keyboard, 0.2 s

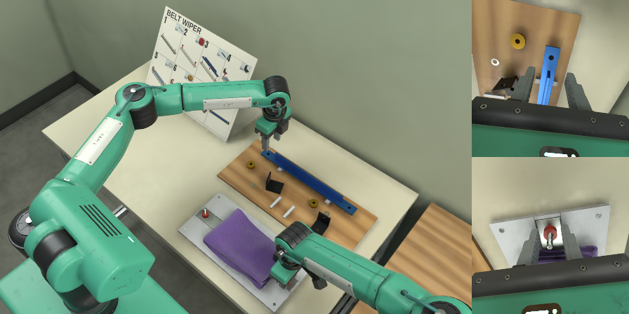R 122 1111 468, 0 100 0, -66 0 -75, 32. L 95 1044 881, -1 100 1, 67 0 74, 46. Base. Camera 1131, -1 79 62, 100 1 0

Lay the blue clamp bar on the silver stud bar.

R> r26
